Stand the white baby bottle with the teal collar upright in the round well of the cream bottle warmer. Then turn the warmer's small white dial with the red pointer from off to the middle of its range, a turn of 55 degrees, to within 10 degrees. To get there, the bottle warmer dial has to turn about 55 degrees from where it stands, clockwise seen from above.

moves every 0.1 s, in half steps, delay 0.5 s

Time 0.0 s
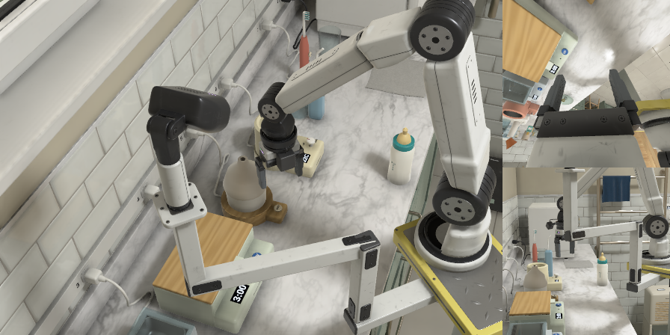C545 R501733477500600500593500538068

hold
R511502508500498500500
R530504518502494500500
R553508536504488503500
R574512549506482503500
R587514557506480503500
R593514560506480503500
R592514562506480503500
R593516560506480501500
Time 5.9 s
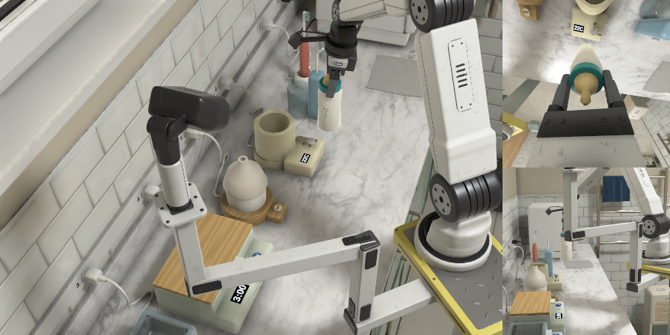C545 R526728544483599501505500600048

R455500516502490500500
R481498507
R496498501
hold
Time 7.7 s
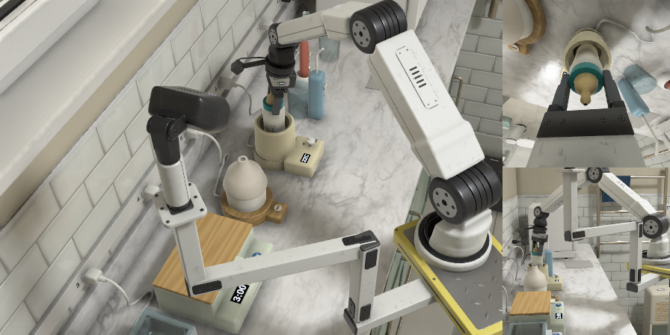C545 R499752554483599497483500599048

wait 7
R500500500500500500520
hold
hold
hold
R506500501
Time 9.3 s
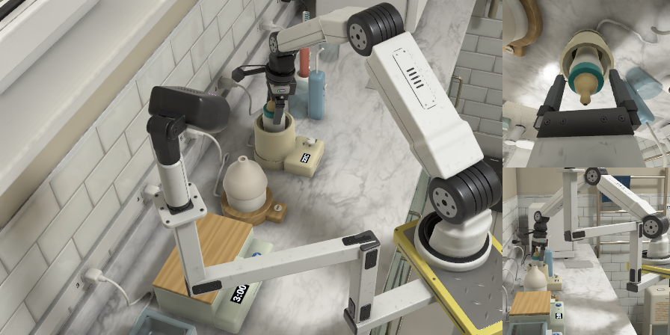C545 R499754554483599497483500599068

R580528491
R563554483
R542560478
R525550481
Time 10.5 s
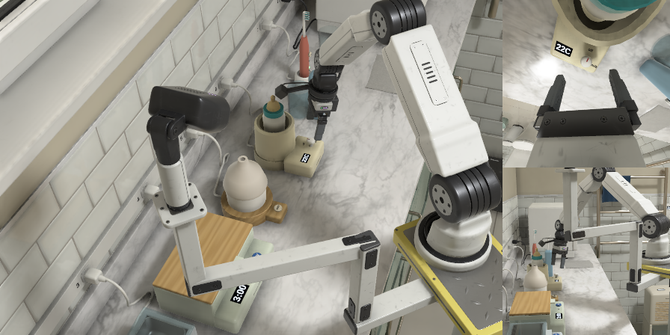C545 R523765550483599497483500599068

R494538499
R496526499
R496514499
hold
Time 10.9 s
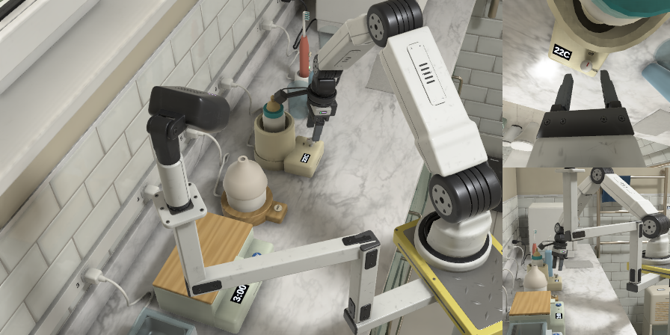C545 R522771550483599497482500598042

hold
hold
R502500500500500500460
R502500500500500500460
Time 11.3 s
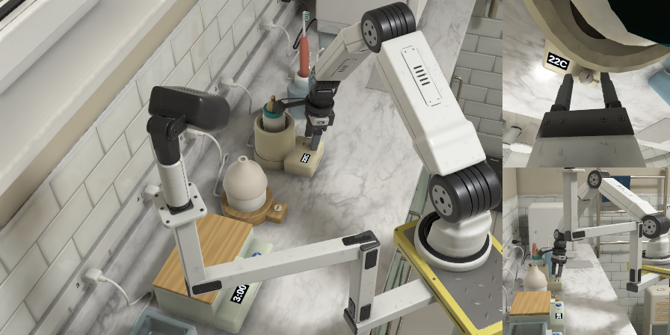C545 R521777550483599497482500598042

R500500500500502500460
hold
hold
hold
R500500500500504500500
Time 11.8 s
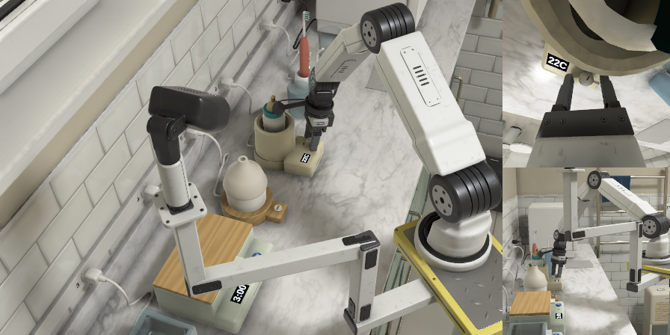C545 R521777550483599497482500598021

R500500500500510500500
R500500500500520500500
R500500502500530500500
R500500502500536500500
R500500502500538500500
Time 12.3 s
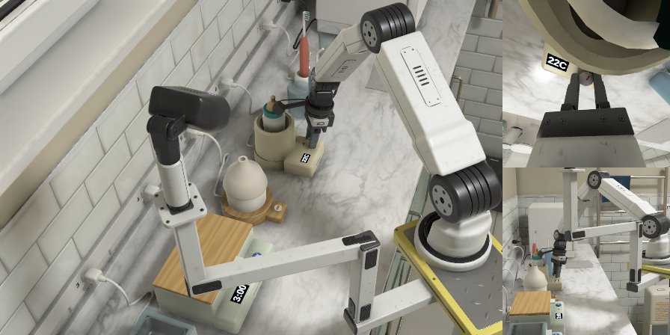C545 R521777550483599498484500599021

R498500500500538500500
R498500500500538500500
R498500500500538502500
R500500502500538502500
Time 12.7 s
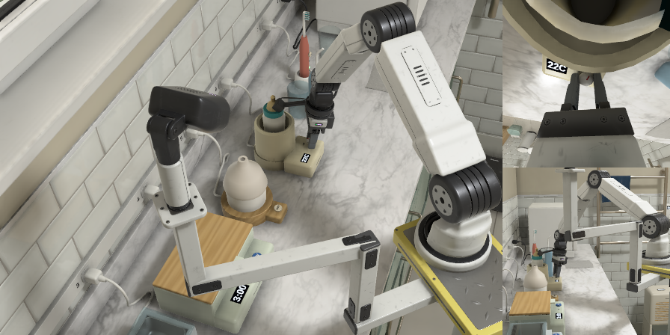C545 R521777550483599501503500600021

R500500502500538500500
R500500502500540500500
R500500502500540500500
R500500502500538500500
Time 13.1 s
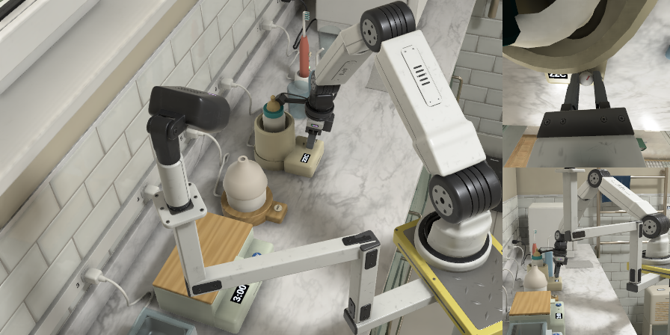C545 R521777550484598506533500594021

R498500502500532500500
R498500500500526500500
R498500500500516500500
hold
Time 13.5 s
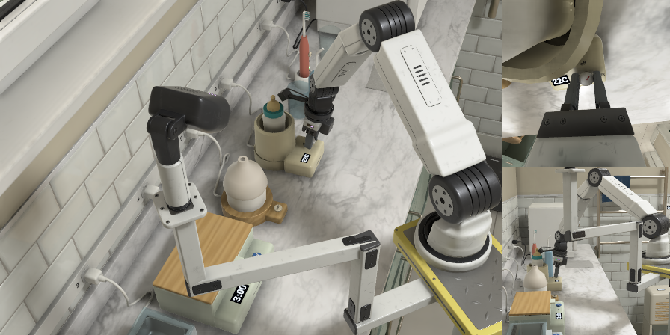C545 R522777550486599510558500581021

hold
R500500500500500500540
R500500500500500500540
R500500500500500500540
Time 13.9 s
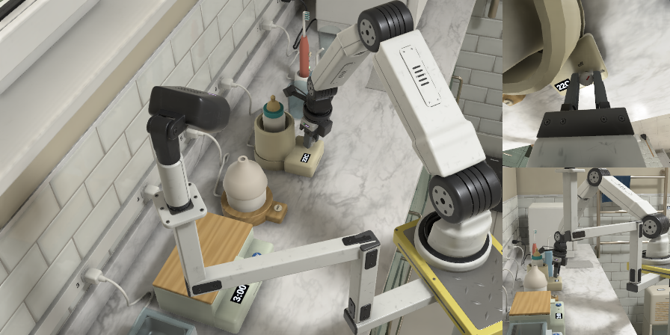C545 R521777550488599512570500571021

R500500500500500500523
hold
hold
R500498500
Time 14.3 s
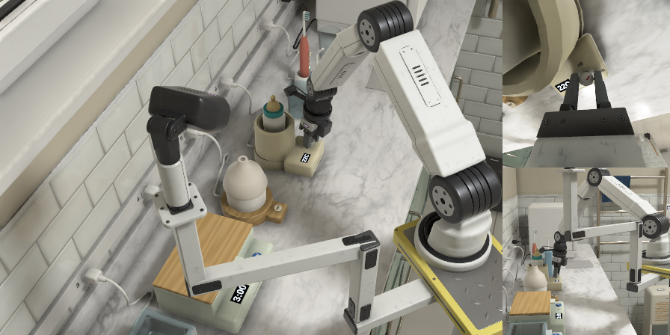C545 R521777550488598512571500571045

R503482496
R507464495
R515442492
R528428490
R540422490
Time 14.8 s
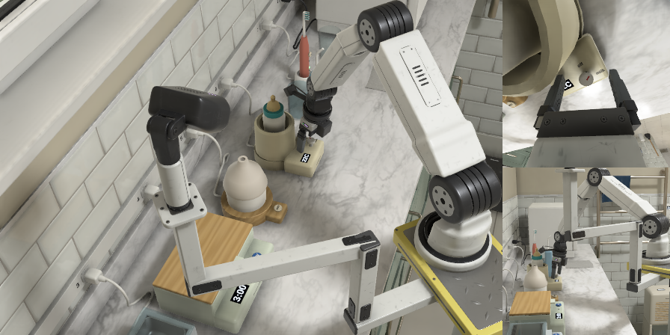C545 R521777550488598513571500571068

R548428491
R542444492
R531462494
R517480496
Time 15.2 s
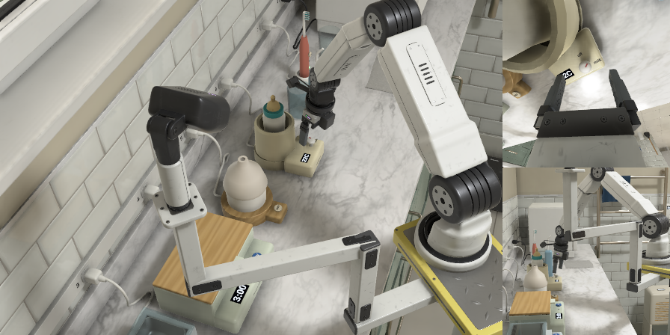C545 R525766549488598513571500571068

hold
hold
hold
hold
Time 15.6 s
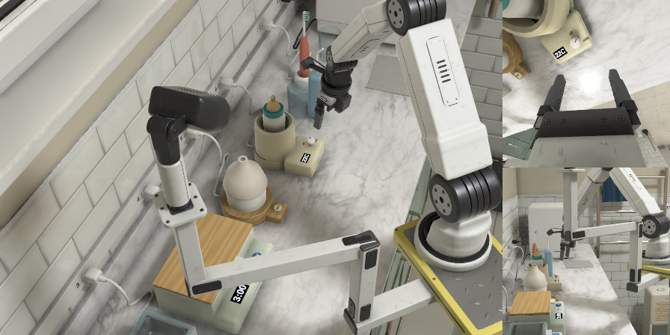C545 R533754547488598513571500571068

hold
hold
hold
hold
